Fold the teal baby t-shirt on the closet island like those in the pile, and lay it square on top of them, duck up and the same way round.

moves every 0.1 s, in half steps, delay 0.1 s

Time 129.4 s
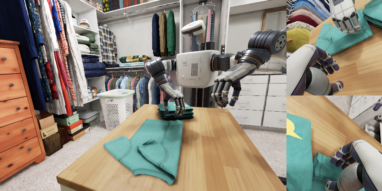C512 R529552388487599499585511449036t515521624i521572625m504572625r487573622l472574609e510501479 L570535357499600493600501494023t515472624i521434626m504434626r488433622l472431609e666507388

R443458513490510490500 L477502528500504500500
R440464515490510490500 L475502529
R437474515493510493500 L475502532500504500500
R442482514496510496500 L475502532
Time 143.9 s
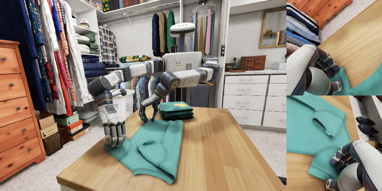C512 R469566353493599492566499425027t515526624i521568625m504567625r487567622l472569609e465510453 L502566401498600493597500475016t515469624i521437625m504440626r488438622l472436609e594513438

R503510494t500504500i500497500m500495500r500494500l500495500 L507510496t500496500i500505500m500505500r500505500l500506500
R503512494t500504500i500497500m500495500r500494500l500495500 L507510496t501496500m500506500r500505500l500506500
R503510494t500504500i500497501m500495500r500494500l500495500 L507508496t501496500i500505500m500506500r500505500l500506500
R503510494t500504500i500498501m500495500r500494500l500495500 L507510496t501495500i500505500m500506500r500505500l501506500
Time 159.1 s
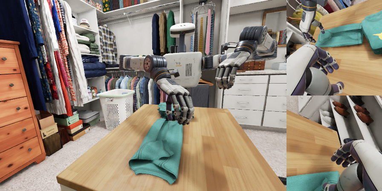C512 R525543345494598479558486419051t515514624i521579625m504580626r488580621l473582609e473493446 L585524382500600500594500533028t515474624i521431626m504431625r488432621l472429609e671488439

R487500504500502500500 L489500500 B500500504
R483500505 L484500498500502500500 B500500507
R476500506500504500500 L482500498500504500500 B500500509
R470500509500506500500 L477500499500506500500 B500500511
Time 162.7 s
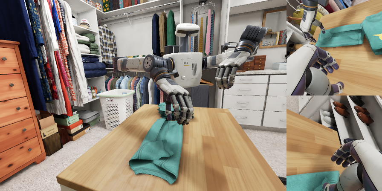C512 R524543345493597479558486420051t515514624i521579625m504580626r488580621l473582609e465496441 L585524382500600500594500533028t515474624i521431626m504431625r488432621l472429609e653489454

R497500517503514497500
R495500524503522497500t500505500i500495500m500494500r500495500l500496500
R492500527504526499500t500504500i500496500m500495500r500496500l500496500
R492500529506528497500t500504500i500497500l500496500
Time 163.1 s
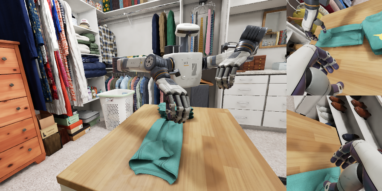C512 R523543349493598481549487414040t515518624i521574625m504574626r488575621l472578609e464496443 L585524382500600500594500533028t515474624i521431626m504431625r488432621l472429609e653489454

R495500532506528497500t500504500
R495502535504532496500t501517496i500491498m500495498
R495502538507534496500t500505499i500497499m500499499
R495502541507536496500t499498500i500501500m500501500
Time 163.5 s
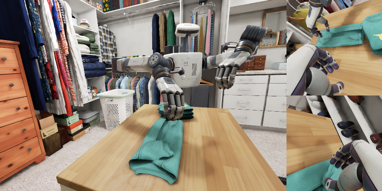C512 R522543355492599486531489405024t516529623i521568624m504569625r488572621l472574609e462496445 L585524382500600500594500533028t515474624i521431626m504431625r488432621l472429609e653489454

R496502542507536496500
R494504544507536496500i500503501
R496506545507536496500
R497506544507536496500
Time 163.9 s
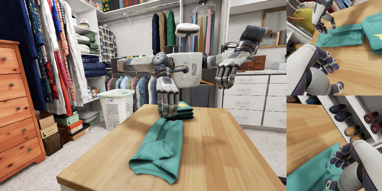C512 R521544365492599493504493400033t515523624i521571625m504571625r488572621l472574609e460497448 L585524382500600500594500533028t515474624i521431626m504431625r488432621l472429609e653489454

R499506542507536496500
R499506542507536496500
R499506542507534496500
R500510541506532497500
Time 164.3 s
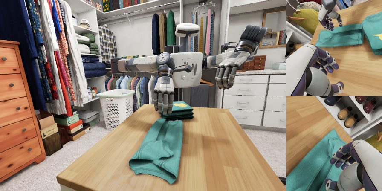C512 R521545374494600499479498402033t515523624i521571625m504571625r488572621l472574609e460497447 L585524382500600500594500533028t515474624i521431626m504431625r488432621l472429609e653489454

R500516538504530496500
R500524535502528496500
R500530533499528496500e500500500
R502532531500524497500e506496495
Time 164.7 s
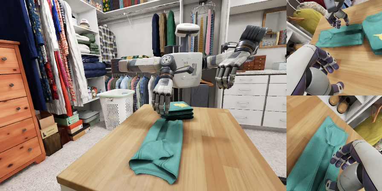C512 R521549381497600501461500408033t515523624i521571625m504571625r488572621l472574609e460497447 L585524382500600500594500533028t515474624i521431626m504431625r488432621l472429609e653489454

R502528526500520497500
R501516516
R500506506500504500500
hold
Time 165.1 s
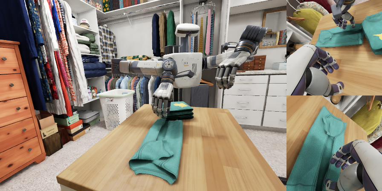C512 R521553384499600501452500412033t515523624i521571625m504571625r488572621l472574609e461497447 L585524382500600500594500533028t515474624i521431626m504431625r488432621l472429609e653489454

hold
R501508501
R504514504
R505522506
R505526506
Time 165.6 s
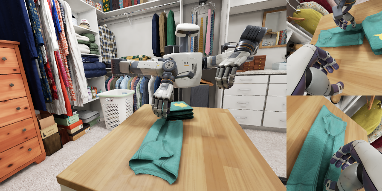C512 R521554385498600501452500412033t515523624i521571625m504571625r488572621l472574609e461497446 L585524382500600500594500533028t515474624i521431626m504431625r488432621l472429609e653489454

R504528504
R503528506
R501528504
R501528504
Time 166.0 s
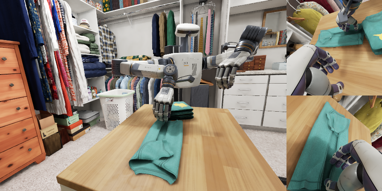C512 R522559386498600501452500412033t515523624i521571625m504571625r488572621l472574609e461498446 L585524382500600500594500533028t515474624i521431626m504431625r488432621l472429609e653489454

R501526501
R501520501
R501512501
hold
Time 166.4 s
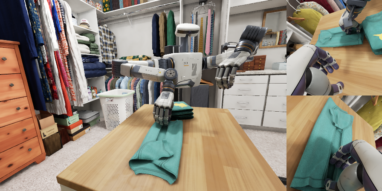C512 R522564386498600501452500412033t515523624i521571625m504571625r488572621l472574609e462499445 L585524382500600500594500533028t515474624i521431626m504431625r488432621l472429609e653489454

hold
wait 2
R499504499
R499506499
R499510501
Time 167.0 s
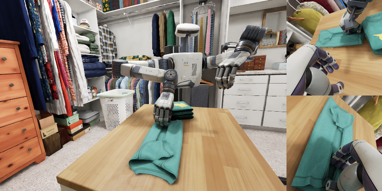C512 R522565386498600501452500412033t515523624i521571625m504571625r488572621l472574609e462499445 L585524382500600500594500533028t515474624i521431626m504431625r488432621l472429609e653489454

R500510500
R500510500t500499501
R500510500m499500500
hold
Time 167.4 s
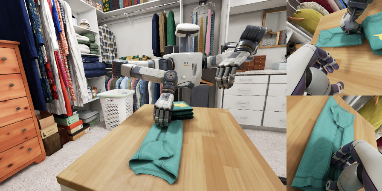C512 R522566386498600501452500412033t515523624i521571625m504571625r488572621l472574609e462500445 L585523382500600500594500533028t515474624i521431626m504431625r488432621l472429609e653489454

R499508501
Rt501499500
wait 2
Rt501504500i500496500m500496500r500496500l500495500
R499508499
R496508496i500496500m500496500r500496500l500495500
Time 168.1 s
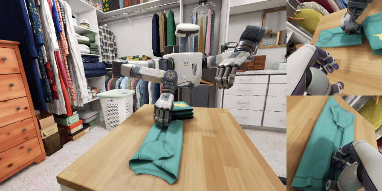C512 R522566386498600501452500412031t515523624i521569625m504570625r488570621l472572609e462500445 L585523382500600500594500533028t515474624i521431626m504431625r488432621l472429609e653489454

R496508493t500505500i500495500m500496500r500496500l500495500
R495508494m500496500r500496500l500494500
R495508494t500505500i500495500m500496500r500496500l500494500
R495508494t501506500i500495500m500496500r500496500l500494500
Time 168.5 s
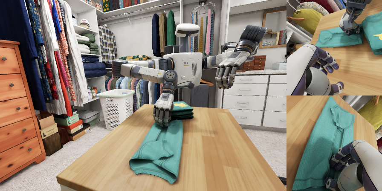C512 R522565385499600501453500412023t514526625i521564625m504565625r488565621l472565609e462500445 L585523382500600500594500533028t515474624i521431626m504431625r488432621l472429609e653489454

R496508493i500495500m500496500r500496500l500494500
R495508491t501506500i500495500m500496501r500496500l500494500
Rt501507500i500495500m500496501r500496500l500494500
R493510493t501507499i500495500m500495500r500496500l500494500
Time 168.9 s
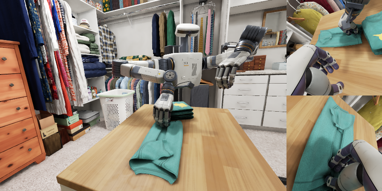C512 R521565384499600501453500412015t515529625i521559626m504560625r488561621l472558610e462500445 L585523382500600500594500533028t515474624i521431626m504431625r488432621l472429609e653489454

R495508494t500508499i500494500m500495500r500496500l500494500
R495508494t500508500i500494500m500494500r500496500l501494500
R496508496t500502499i500494499m500495500r500496500
Rt501501499i500493498m500494499r500495500
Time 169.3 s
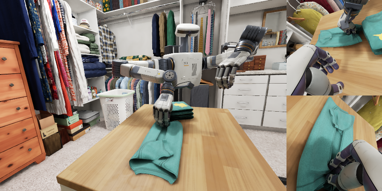C512 R521565383499600501452500412004t514534625i521553626m504554626r488556621l472550610e462500445 L585523382500600500594500533028t515474624i521431626m504431625r488432621l472429609e653489454

Rm501494500r500495500
Rt501508498i499498499m501499499r500493500
Rt503526491i498490495m501496497
Rt505541481i498482491m501492494
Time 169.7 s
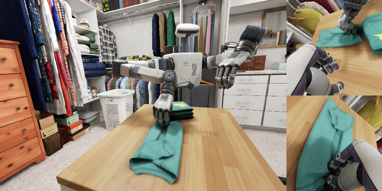C512 R521565383498600501452500412002t514533625i521550625m504550625r488549622l473549610e462500445 L585523382500600500594500533028t515474624i521431626m504431625r488432621l472429609e653489454

Rt507545474i498477487m501489493
hold
Ri498475487
R500508500m497488494
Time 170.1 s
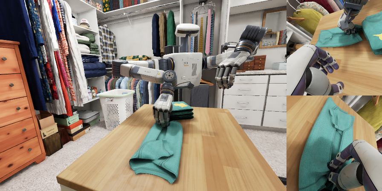C512 R520566383498600501452500412000t515538624i521551625m508551625r488547622l473549610e462500445 L585523382500600500594500533028t515474624i521431626m504431625r488432621l472429609e653489454

hold
R499496499
R500486497501500499500t507542475
R499476496503500497500m496487493
R499468493503498497500
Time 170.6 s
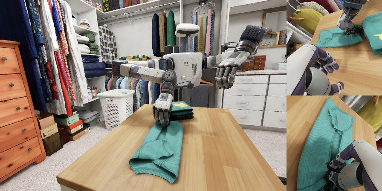C512 R520565383499600501452500412000t515538624i521551626m509552625r488547622l473549610e462500445 L585524382500600500594500533028t515474624i521431626m504431625r488432621l472429609e653489454

R497464491504498499500
R496466487504498499500
R493468484504498499500
R493468481504496496500
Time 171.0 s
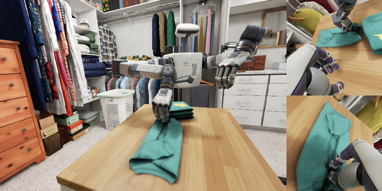C512 R520558381500600504453503412000t515539624i521551626m509552625r488547622l473549610e461499446 L585523382500600500594500533028t515474624i521431626m504431625r488432621l472429609e653489454

R494468479504496496500
R494470476504498496500
R492472474504498499500
R491476473506496497500
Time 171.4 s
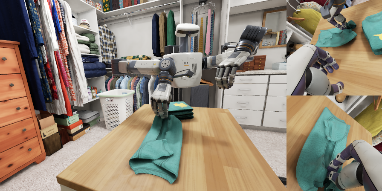C512 R519552377502600507455507411000t515539624i521551626m509552625r488547622l473549610e461497446 L585523382500600500594500533028t515474624i521431626m504431625r488432621l472429609e653489454

R491476470506496497500
R490478466506496497500
R490480466506496497500
R488482464506496497500
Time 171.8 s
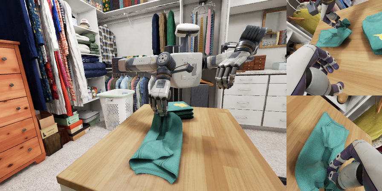C512 R517547372504599511457511410000t515539624i521551626m509552625r488547622l473549610e463496444 L585523382500600500594500533028t515474624i521431626m504431625r488432621l472429609e653489454

R488484464504496496500
R488486461504498496500
R487490463506498497500
R488492461506496497500e519488479
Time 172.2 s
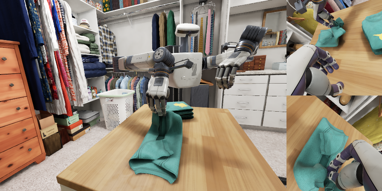C512 R515544365506599515460516410000t515539624i521551626m509552625r488547622l473549610e465495442 L585524382500600500594500533028t515474624i521431626m504431625r488432621l472429609e653489454

R491496470504496499500
R495496483
R499500496500500500500
hold
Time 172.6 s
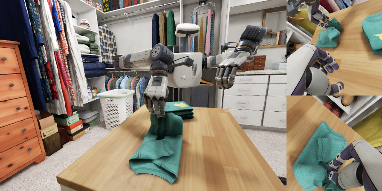C512 R513543359507598518462519409000t515539624i521551626m509552625r488547622l473549610e468494439 L585524382500600500594500533028t515474624i521431626m504431625r488432621l472429609e653489454

hold
hold
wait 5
R495496486504498499500
R488492470506496497500
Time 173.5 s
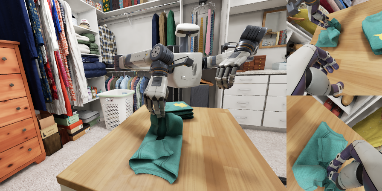C512 R513543359507598518462519409000t515539624i521551626m509552625r488547622l473549610e468494439 L585524382500600500594500533028t515474624i521431626m504431625r488432621l472429609e653489454

R487494460507496496500
R490500460506496497500
R488504461506496497500
R488506464506496497500
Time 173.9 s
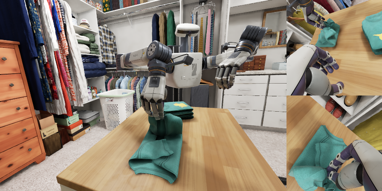C512 R511542352508597523465524409000t515539624i521551626m509552625r488547622l473549610e471493435 L585524382500600500594500533028t515474624i521431626m504431625r488432621l472429609e653489454

R488510464506496497500
R490512466506496497500
R491514467
R491516470504498499500
